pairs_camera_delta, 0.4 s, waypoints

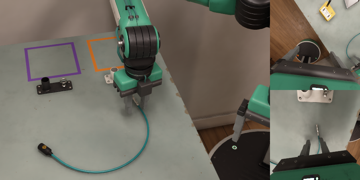R 3 41 1080, -4 71 70, 89 -29 35, 34. L 247 107 778, -3 71 70, -86 -38 34, 110. Camera 812, 4 -71 -70

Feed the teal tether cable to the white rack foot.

R: position x=+13 y=+8 z=+8 rotation rx=+0.0 ry=+0.8 rz=+0.6 | L: rotation rx=+0.0 ry=-0.1 rz=+0.1
